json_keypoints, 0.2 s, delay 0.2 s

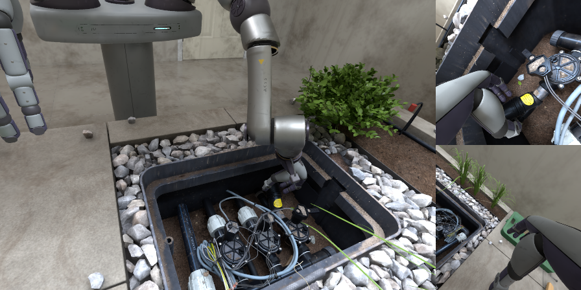R 557 -240 816, 0 0 -100, 100 0 0, 106, tips 16 -12 136, 28 115 137, 6 116 138, -18 116 134. L 588 264 436, -27 -21 -94, -23 -94 27, 56, tips 17 -13 137, 26 -88 138, 6 -84 137, -15 -85 133. Camera 875 -183 967, -63 45 -63, 50 86 11
{"right": {"points": [557.1, -240.2, 936.3, 494.5, -240.3, 816.2, 620.1, -240.2, 816.4], "thumb": [16.4, -12.1, 135.7], "index": [28.4, 114.7, 137.3], "middle": [5.5, 115.7, 137.9], "ring": [-17.6, 115.8, 133.9]}, "left": {"points": [620.5, 289.0, 548.7, 579.7, 228.6, 445.9, 597.2, 300.1, 425.4], "thumb": [16.6, -13.1, 136.7], "index": [25.8, -88.0, 137.8], "middle": [5.5, -84.1, 136.9], "ring": [-14.9, -85.0, 132.9]}}

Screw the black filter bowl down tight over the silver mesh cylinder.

{"right": {"points": [557.0, -240.4, 936.3, 494.3, -240.4, 816.3, 619.9, -240.5, 816.4]}, "left": {"points": [606.7, 301.1, 527.9, 570.8, 230.3, 429.3, 586.3, 304.6, 403.0], "thumb": [16.0, -12.2, 137.0], "index": [25.6, -89.6, 137.8], "middle": [5.5, -89.4, 137.8], "ring": [-15.3, -89.6, 133.8]}}
